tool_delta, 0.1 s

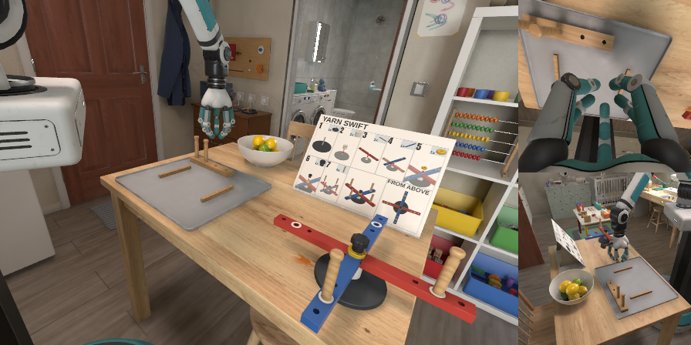R -130 235 850, 1 100 -1, 16 -1 -99, 33, tips 0 -24 146, 24 -7 146, 15 20 147, -14 20 146, -23 -8 147. Base. Camera 1175, 3 40 92, 100 -8 0

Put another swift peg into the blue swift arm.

R485450502501500500501t500500500i501500500m501501499r500500500l500500499 B500500500
